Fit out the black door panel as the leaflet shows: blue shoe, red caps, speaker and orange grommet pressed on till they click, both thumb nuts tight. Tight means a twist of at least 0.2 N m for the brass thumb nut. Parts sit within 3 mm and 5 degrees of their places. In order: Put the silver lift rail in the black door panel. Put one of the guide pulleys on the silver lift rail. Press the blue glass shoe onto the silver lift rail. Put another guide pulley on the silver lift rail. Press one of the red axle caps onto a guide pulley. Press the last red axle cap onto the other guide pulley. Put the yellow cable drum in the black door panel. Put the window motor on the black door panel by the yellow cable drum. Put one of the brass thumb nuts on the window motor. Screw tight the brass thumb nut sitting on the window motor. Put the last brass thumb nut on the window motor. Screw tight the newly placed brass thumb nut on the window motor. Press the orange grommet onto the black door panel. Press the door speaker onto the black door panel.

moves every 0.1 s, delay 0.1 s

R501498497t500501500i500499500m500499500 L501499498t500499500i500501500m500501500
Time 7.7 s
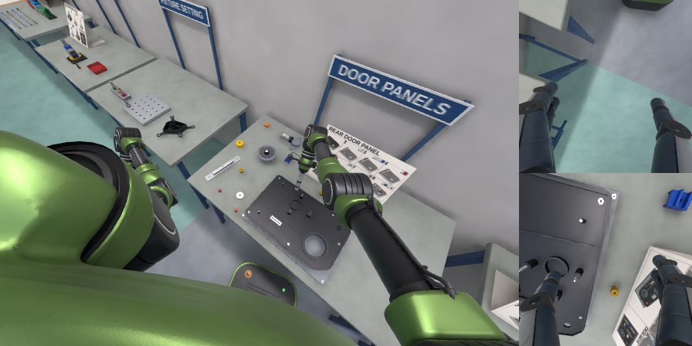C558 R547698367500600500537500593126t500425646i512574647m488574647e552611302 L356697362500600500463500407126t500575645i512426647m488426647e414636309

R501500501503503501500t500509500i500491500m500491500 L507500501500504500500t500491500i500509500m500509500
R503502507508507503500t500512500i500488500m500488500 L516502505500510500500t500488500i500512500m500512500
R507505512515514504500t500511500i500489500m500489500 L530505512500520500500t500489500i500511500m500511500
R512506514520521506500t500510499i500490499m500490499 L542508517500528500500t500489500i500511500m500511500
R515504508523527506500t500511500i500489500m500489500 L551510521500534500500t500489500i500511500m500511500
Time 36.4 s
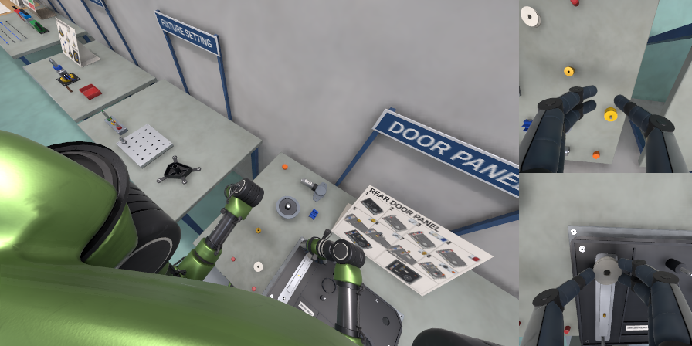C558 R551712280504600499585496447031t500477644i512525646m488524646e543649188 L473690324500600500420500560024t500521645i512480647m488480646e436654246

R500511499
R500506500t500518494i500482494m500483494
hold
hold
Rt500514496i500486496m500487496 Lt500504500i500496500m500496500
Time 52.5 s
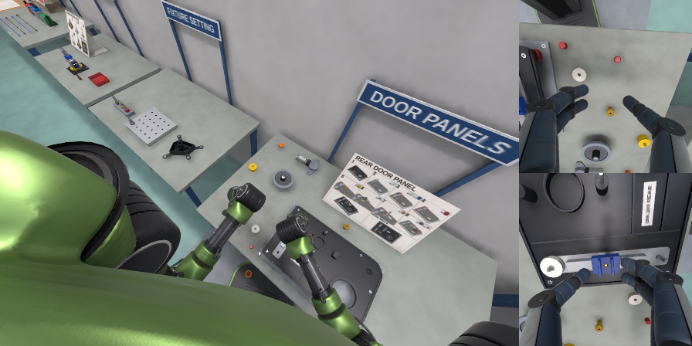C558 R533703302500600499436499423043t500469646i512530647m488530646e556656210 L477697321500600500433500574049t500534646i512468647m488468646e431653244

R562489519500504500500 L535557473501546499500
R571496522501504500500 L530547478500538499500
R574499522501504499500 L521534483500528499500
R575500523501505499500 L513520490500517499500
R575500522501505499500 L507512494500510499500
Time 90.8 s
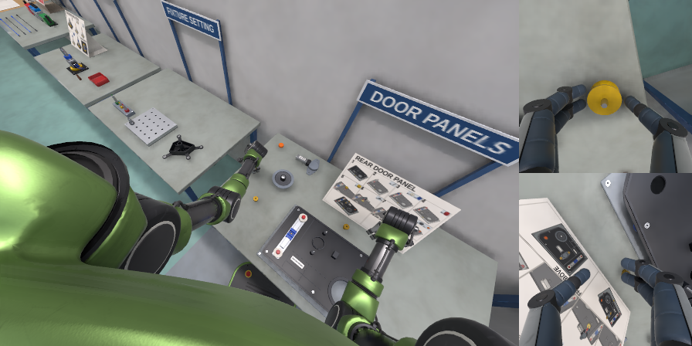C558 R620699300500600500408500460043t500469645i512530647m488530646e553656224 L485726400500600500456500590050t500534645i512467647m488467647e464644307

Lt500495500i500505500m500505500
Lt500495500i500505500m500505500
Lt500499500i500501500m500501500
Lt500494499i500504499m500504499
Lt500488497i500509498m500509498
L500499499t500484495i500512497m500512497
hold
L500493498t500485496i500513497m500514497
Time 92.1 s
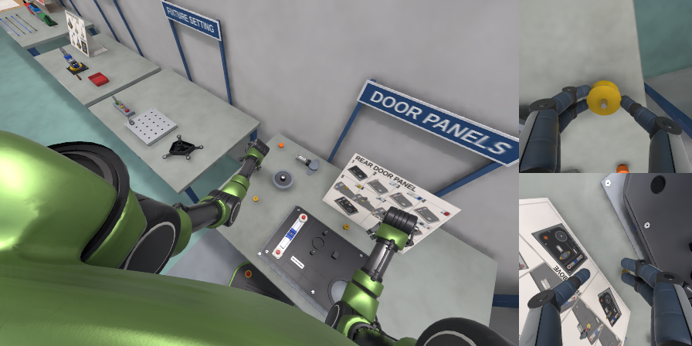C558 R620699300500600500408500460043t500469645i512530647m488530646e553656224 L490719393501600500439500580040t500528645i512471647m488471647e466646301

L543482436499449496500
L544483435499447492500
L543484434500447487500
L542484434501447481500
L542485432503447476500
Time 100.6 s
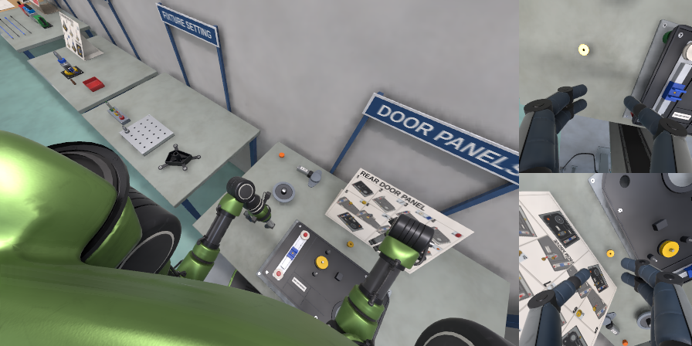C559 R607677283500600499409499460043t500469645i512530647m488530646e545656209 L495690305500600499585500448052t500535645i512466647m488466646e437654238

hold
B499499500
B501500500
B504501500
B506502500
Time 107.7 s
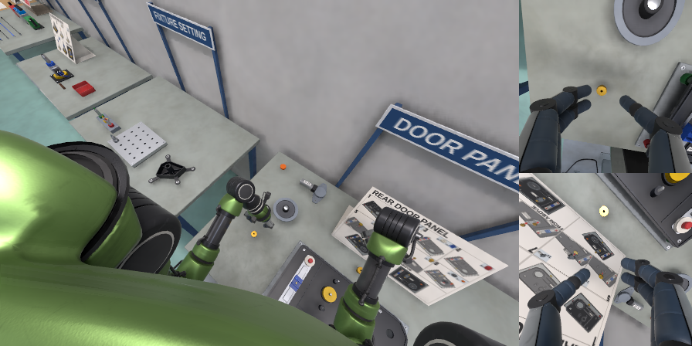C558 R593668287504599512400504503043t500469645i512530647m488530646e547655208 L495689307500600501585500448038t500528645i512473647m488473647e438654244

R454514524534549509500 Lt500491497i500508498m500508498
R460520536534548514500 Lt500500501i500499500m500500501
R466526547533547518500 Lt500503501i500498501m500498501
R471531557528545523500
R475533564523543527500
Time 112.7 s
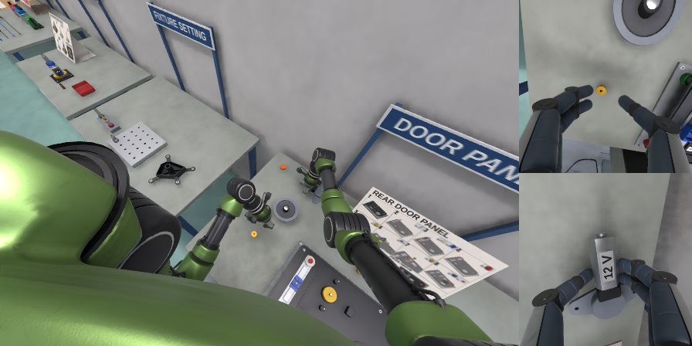C558 R561717364515597521556474579033t500475645i512525647m488525647e556634283 L495689307500600501585500448036t500527645i512474647m488474647e437654243

R500498499t500535482i500471488m500472489 L498500500500499500500
R500489499 L492500506500496500500
R499479499501497500500i500471488m500472489 L482500514500491500500
R497472496503485499500 L469499526500484500500
R493471491506472497500 L457499537500478500500
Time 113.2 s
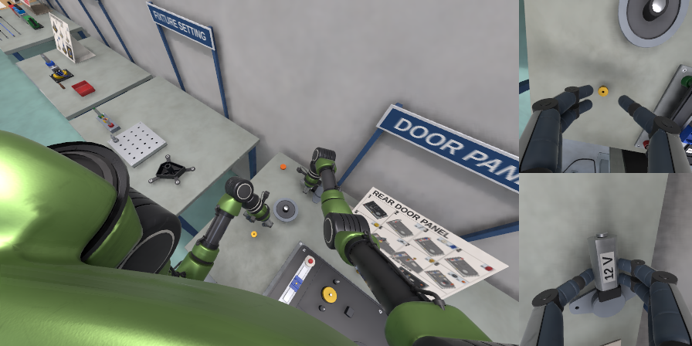C558 R561714363515597522554474580029t500477644i512523646m488524646e555636280 L492689309500600500588500453036t500527645i512474647m488474647e439654242

R491472487510461495500 L448499545500474500500
R489474484512456494500 L443500550500471500500
R489475484512453493500 L440500552501470501500
R489477484510452493500 L439500552501469501500
R489477485507452492500 L442499551501470501500
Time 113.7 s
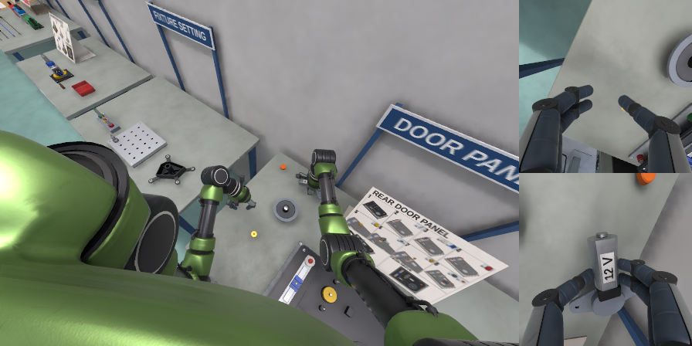C558 R557703359503591540504459591029t500477644i512523646m488523646e553646265 L471690328501600500599499488036t500527645i512474647m488474647e448655248

R489478486504453491500 L446499547500472501500
R489477486501453489500 L456499538500478501500
R489477487497453488500 L467499528501484501500
R489477487494453486500 L480499516501490501500
R489477487491453485500
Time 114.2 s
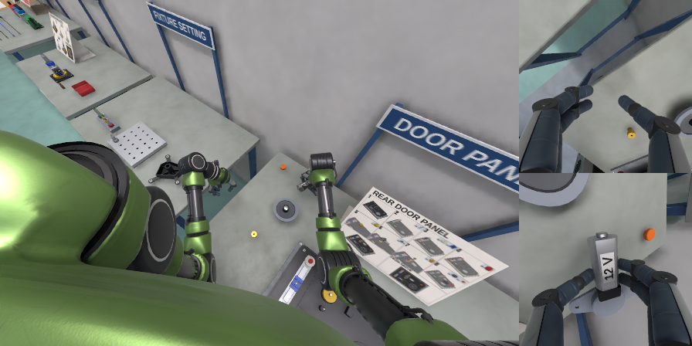C558 R552694354486592538437463568029t500477644i512523646m488523646e550649259 L452690345501600500598499522036t500527645i512474647m488474647e449656259

R489477487489453484500
R488476487487452484500
R488477488486452484500
R488477488486452485500
R488478489488454486500
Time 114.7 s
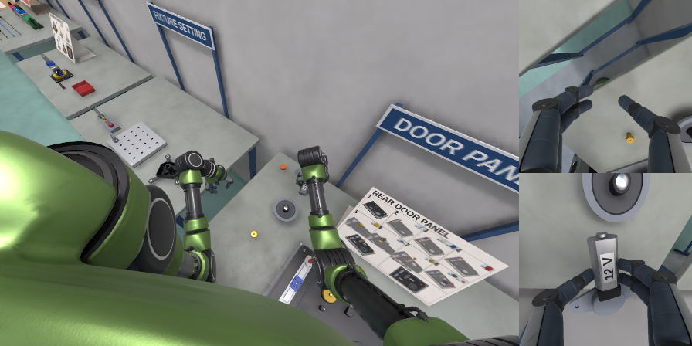C558 R548686349489598515404486522029t500477644i512523646m488523646e546648261 L451689346500600500597500523036t500527645i512474647m488474647e449656259

R489479489490457488500
R491483490494465491500
R494487492497474494500
R497492494499485497500
hold
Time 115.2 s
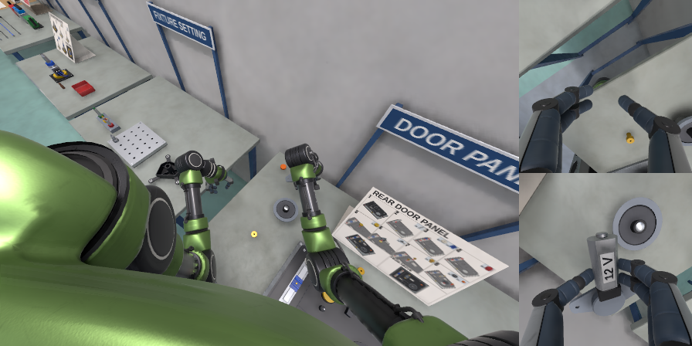C558 R544680345500600500404500472029t500477644i512523646m488524646e544648259 L451689346500600500597500523036t500527645i512474647m488474647e449656259

hold
R500498499501499500500
hold
L500499499
Rt500532484m500471488
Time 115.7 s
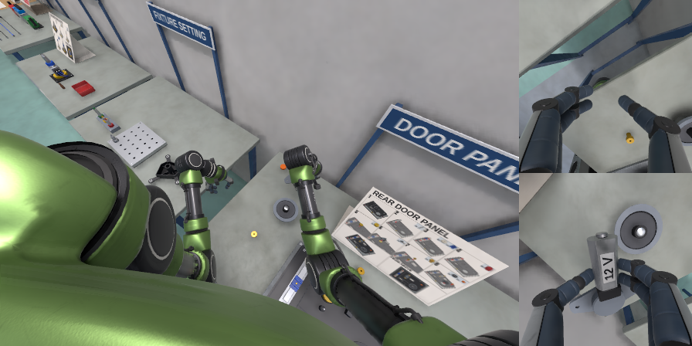C558 R544679345500600500405500468029t500477644i512523646m488524646e544649258 L451689346500600500597500523036t500527645i512474647m488474647e449656259

L500500499
R500499498e500495500 Le500495500
Re501490498 Le500490498
Re501485497 Le501483497
Re501482496 Le501480496
Re501480497 Le501479496
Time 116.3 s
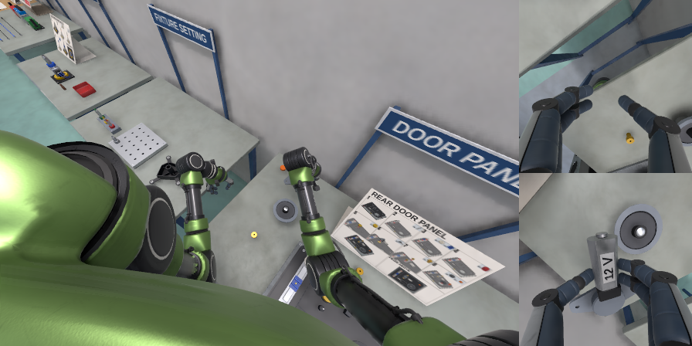C558 R544684345500600500405500468029t500477644i512523646m488523646e544649257 L451694346500600500597500523036t500527645i512474647m488474647e449656258

R501497499e501481497 Le500480497
R501497499e501485498 L501499498e500484498
Re501490499 Le500490499
hold
hold
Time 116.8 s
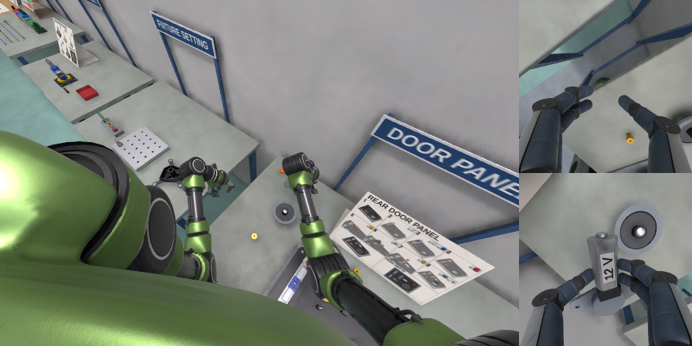C558 R544689345500600500405500468029t500477644i512523646m488523646e544650256 L451700346500600500597500523036t500527645i512474647m488474647e449656257

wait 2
B498498500
B493493500
L500498498 B487485500
B480478500
B474471499
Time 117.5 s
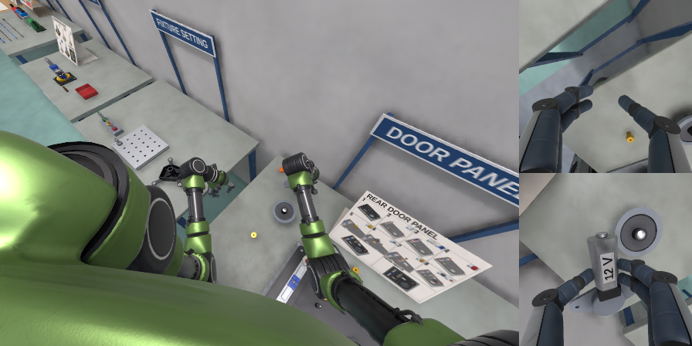C558 R544690344501600500405500468029t500477644i512523646m488523646e545650253 L452700344501600500597499523036t500527645i512474647m488474647e451656255

B468465499
B464460499
B460456499
B456452499
B453448499
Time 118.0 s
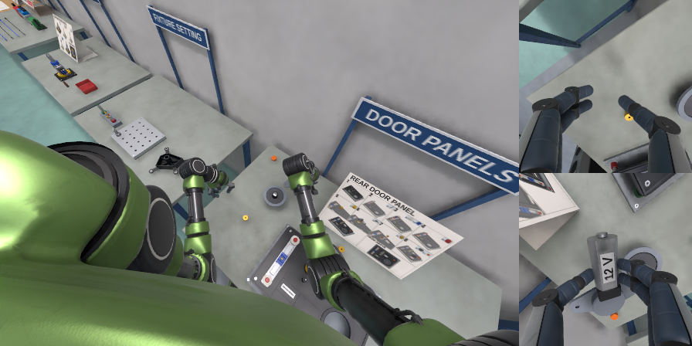C558 R544689345500600500405500468029t500477644i512523646m488523646e546650252 L451700345500600500597500523036t500527645i512474647m488474647e451656254

B452446499
B451445499
Rm500471487 B451446499
B451447499
B453448499
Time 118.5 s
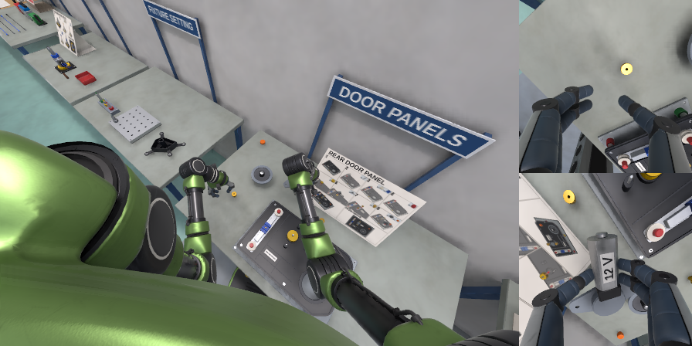C558 R544689345500600500405500468029t500477644i512523646m488523646e545650253 L451699346500600500597500523036t500527645i512474647m488474647e451656254

B455451499
B459455499
B463460499
B468464499
B474471499
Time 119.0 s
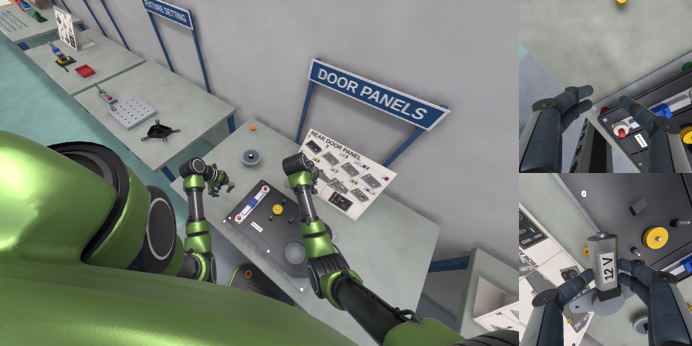C558 R544689346500600500405500468029t500477644i512523646m488523646e545650255 L451699346500600500597500523036t500527645i512474647m488474647e450656257

B480477500
B486484500
B492491500
hold
hold
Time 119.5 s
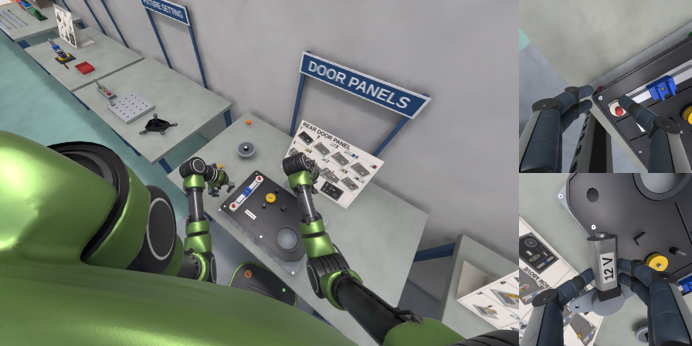C558 R544689346500600500405500468029t500477644i512523646m488523646e543650257 L451699346500600500597500523036t500527645i512474647m488474647e449656259

hold
hold
hold
hold
hold
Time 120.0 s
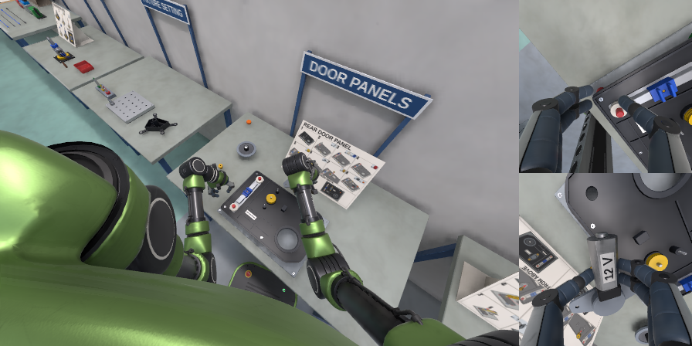C558 R544689345500600500405500468029t500477644i512523646m488523646e544650256 L451700346500600500597500523036t500527645i512474647m488474647e450656257

hold
hold
R492500496501494503500
R484503491500487507500
R471507484500476512500
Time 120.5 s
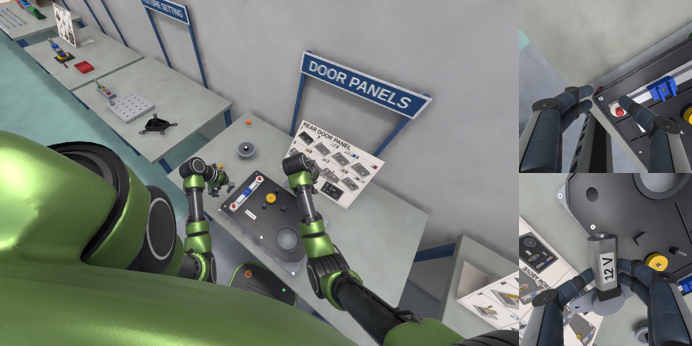C558 R542690344498600500407498463029t500477644i512523646m488523646e544650254 L451700346500600500597500523036t500527645i512474647m488474647e450656257

R461509479499468516500
R454511477497464518500
R454512478496464517500
R465513484497473513500t500532485i500472489m500470486
R479514490498483508500
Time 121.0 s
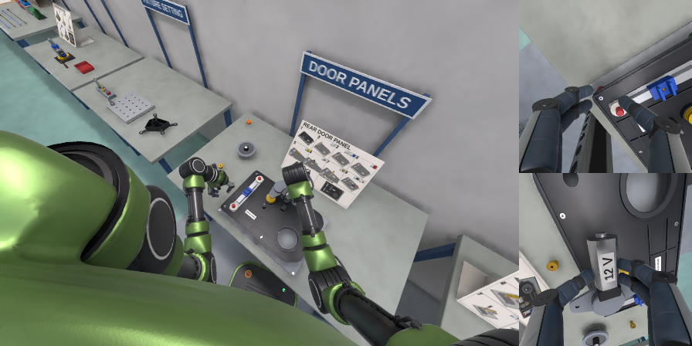C558 R525695337479597490434478428029t500477644i512523646m488523646e545653247 L451700346500600500597500523036t500527645i512474647m488474647e450656258

R491512495499492505500
R497508497
R499504498
hold
hold
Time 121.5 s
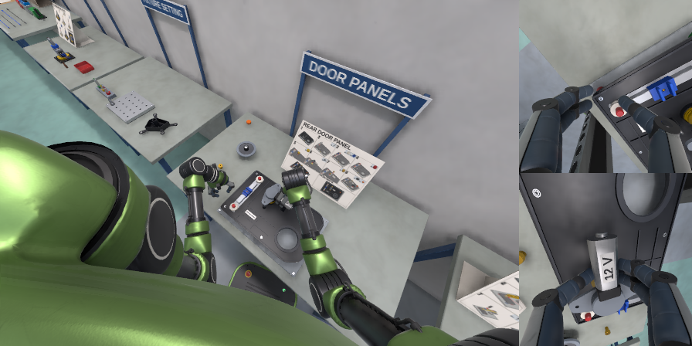C558 R522699335476596487441475424029t500477644i512523646m488523646e545653246 L451700346500600500597500523036t500527645i512474647m488474647e449656257

R500499499
hold
hold
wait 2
R501498498500499500500
hold
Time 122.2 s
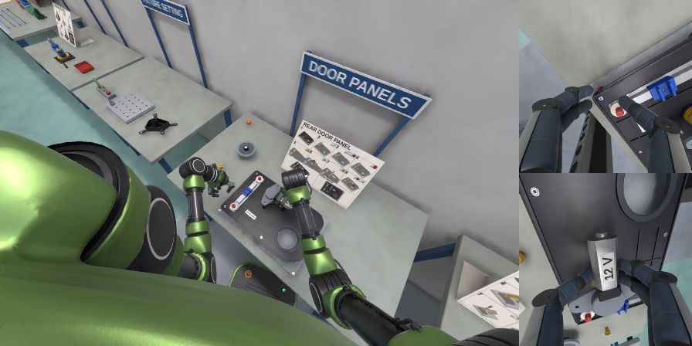C558 R522699335476596487441475424029t500477644i512523646m488523646e545653246 L451700346500600500597500523036t500527645i512474647m488474647e450656257

hold
hold
R500502499499501500500
R500507499497502500500
R500509499
R501508500
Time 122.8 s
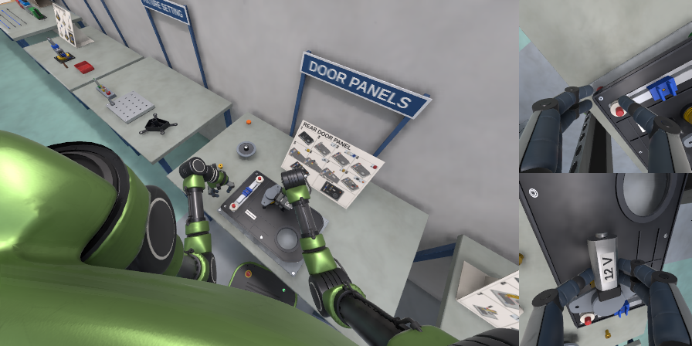C558 R522702335476596484440473425029t500477644i512523646m488523646e545653247 L451700346500600500597500523036t500527645i512474647m488474647e450656257

R501507500500500500500
R501507499
R501508498
R500509498
R500510499
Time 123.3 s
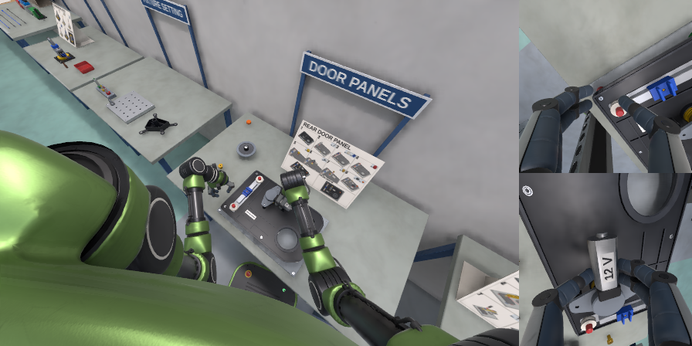C558 R522706335477596484440473425029t500477644i512523646m488523646e545653247 L451700346500600500597500523036t500527645i512474647m488474647e450656257

R500510499
R501508499
hold
hold
hold
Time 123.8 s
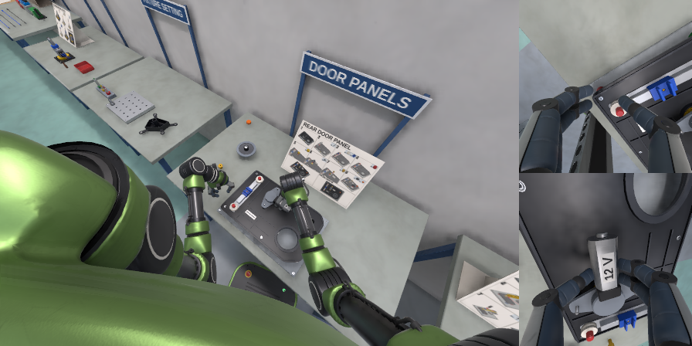C558 R522709335477596484440473425029t500477644i512523646m488523646e545653247 L451700346500600500597500523036t500527645i512474647m488474647e450656257

R501500498500500500500t500524490i500478492m500477490 L498501509500497500500
R500499499t500509497i500492498m500492497 L495504522500495500500
R500498499t500499500i500501500m500501500 L490508542500490500500
R500498499t500498500i500502500m500502500 L487512557500487500500
R500498499t500497500i500503500m500503500 L484514569500484500500
R500496499i500503500m500503500 L483515575501483500500
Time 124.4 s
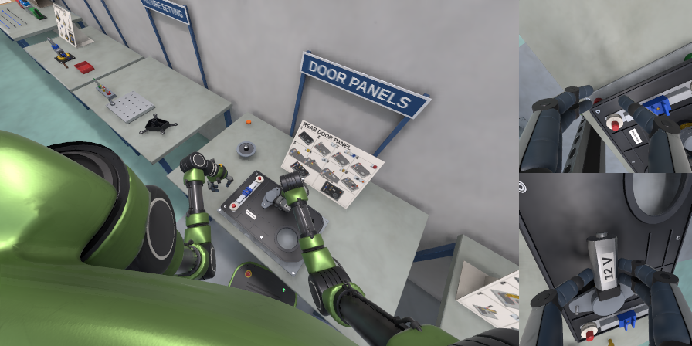C558 R522708336477596484440473425035t500474644i512526646m488526646e545653247 L447703362501600499593500536036t500527645i512474647m488474647e447656272

R501486498t500498500 L482515578501482501500
R502476500i500502500m500502500 L482514578501482501500
R507467509502497498500t500498501i500502500m500502500 L483514575501482501500
R515467522504493495500t500497501 L485513568501484500500
R526477540507488491500 L489515550501488500500
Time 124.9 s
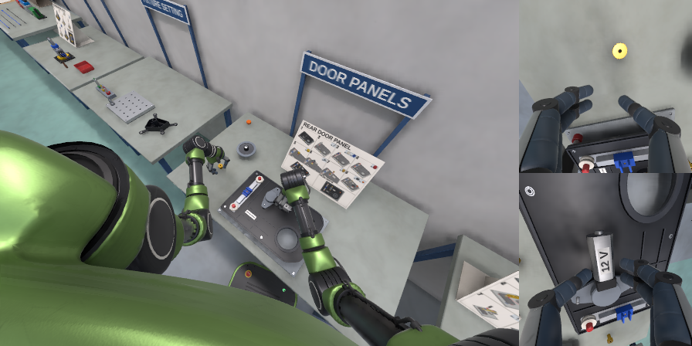C558 R524700338479597485441475423041t500471645i512529646m488529646e545652249 L440710393500600499582500557036t500527645i512474647m488474647e442649299

R535491554509484489500 L493515530
R539501560511482488500 L497513513
R539505559512482488500 L500508504502499501500
R532504548511485490500 L501503501
R525503536509489493500 L501501499
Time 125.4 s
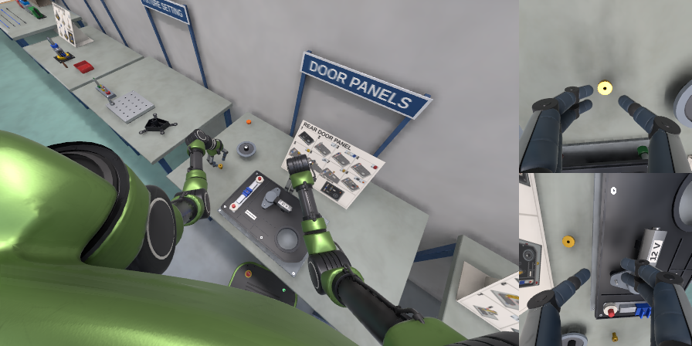C558 R537698358495600494456492410043t500470645i512529646m488529646e546647261 L438715401500600499578500562036t500527645i512474647m488474647e440645305

R514502521
R507501510503497498500
hold
hold
R501500498501500500500
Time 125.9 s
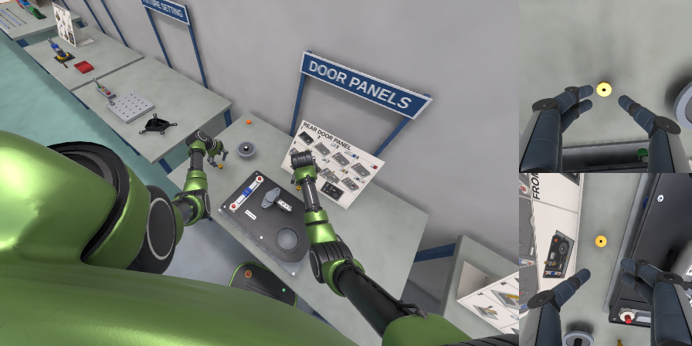C558 R542699366500600499463499407043t500470645i512529646m488529646e546646264 L438715401500600500578500562036t500527645i512474647m488474647e440645306

R501500498
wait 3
R500499499
hold
L501498499
hold
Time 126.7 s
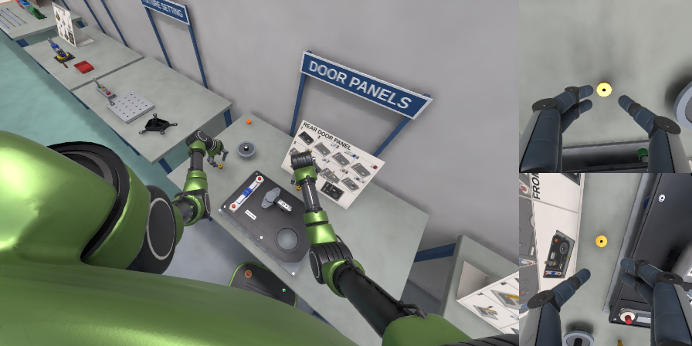C558 R542699366500600500463500407043t500470645i512529646m488529646e546646263 L438715401500600500578500562036t500527645i512474647m488474647e440645306

hold
L500508498500499500500
L500518498
L500526498
L500527498
L500519498500500500500
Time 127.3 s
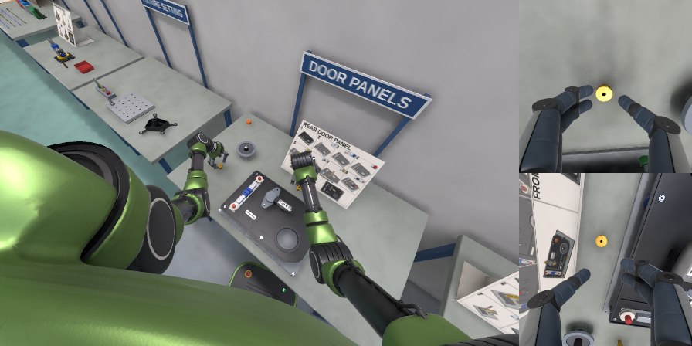C558 R542699366500600500463500407043t500470645i512529646m488529646e546646263 L438723401500600500578500563036t500527645i512474647m488474647e440644307

hold
hold
hold
hold
Lt500496500i500505500m500505500
L501499499
